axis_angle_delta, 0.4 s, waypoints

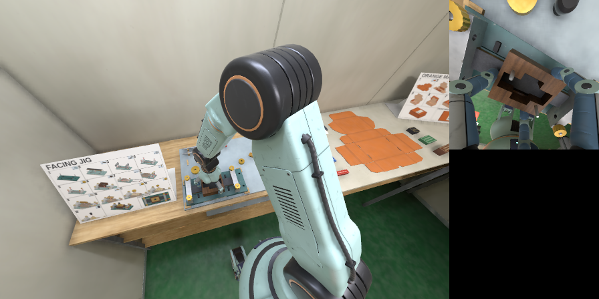R 361 178 67, 1 0 -100, -1 -100 0, 98, tips 0 -55 147, 51 29 147, -50 29 147. Base. Camera 44 192 734, 59 -15 -79, -24 -97 0

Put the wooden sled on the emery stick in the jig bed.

position: -0.1 0.0 0.0; gripper: 10.8; thumb: 0.0 -0.6 0.0; index: 0.5 0.3 0.0; middle: -0.5 0.3 0.0
base: 0.0 0.0 0.0
